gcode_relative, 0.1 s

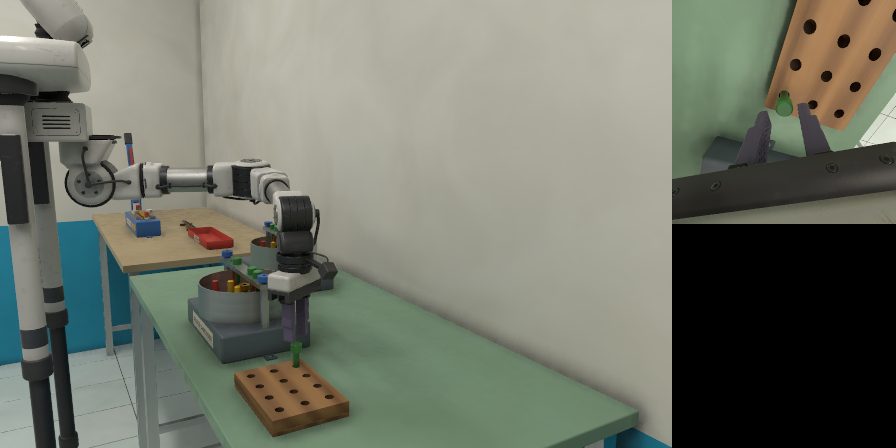R 595 -439 916, 0 -1 -100, -76 -64 0, 31. Base. Camera 323 -1365 1290, 35 92 -17, 94 -35 1

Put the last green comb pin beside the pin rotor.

G91 G1 X0.6 Y-0.1 Z-3.5
